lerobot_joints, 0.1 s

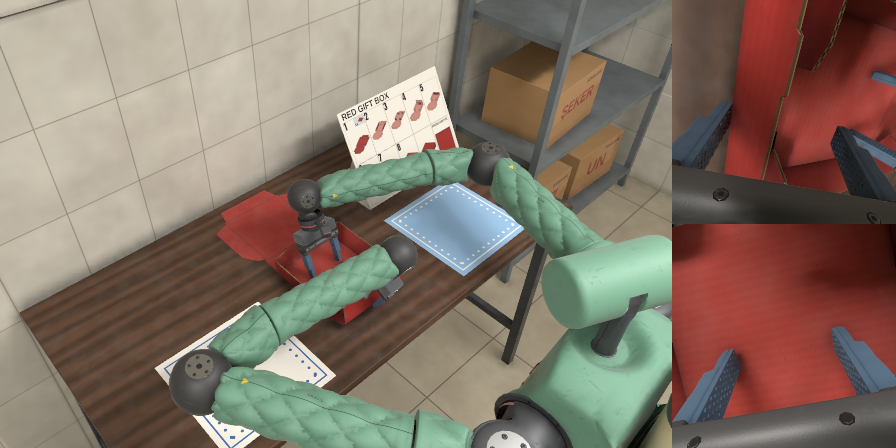R joints 92 24 -92 88 -69 97 -113, 763 6 18, -36 1 -93, 3 100 0, 81. L joints 95 34 -90 132 68 -92 5, 608 13 58, 45 -2 -89, 89 -3 45, 87. Torso joints 457. Base. Camera -81 777 1214, 53 -51 -68, -70 -72 0
{"right_j1.pos": 92.4, "right_j2.pos": 24.0, "right_j3.pos": -92.1, "right_j4.pos": 88.1, "right_j5.pos": -68.8, "right_j6.pos": 97.3, "right_j7.pos": -113.2, "right_grip.pos": 74, "left_j1.pos": 95.4, "left_j2.pos": 34.2, "left_j3.pos": -90.0, "left_j4.pos": 132.0, "left_j5.pos": 68.0, "left_j6.pos": -91.9, "left_j7.pos": 5.5, "left_grip.pos": 80, "t1.pos": 456.6, "forward.pos": 0.0, "left.pos": 0.0, "turn_left.pos": 0.0}

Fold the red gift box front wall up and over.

{"right_j1.pos": 91.8, "right_j2.pos": 24.1, "right_j3.pos": -92.3, "right_j4.pos": 88.2, "right_j5.pos": -68.7, "right_j6.pos": 97.1, "right_j7.pos": -113.2, "right_grip.pos": 73, "left_j1.pos": 95.7, "left_j2.pos": 34.1, "left_j3.pos": -91.8, "left_j4.pos": 133.6, "left_j5.pos": 58.8, "left_j6.pos": -92.3, "left_j7.pos": 7.6, "left_grip.pos": 77, "t1.pos": 455.5, "forward.pos": 0.1, "left.pos": 0.0, "turn_left.pos": 0.0}
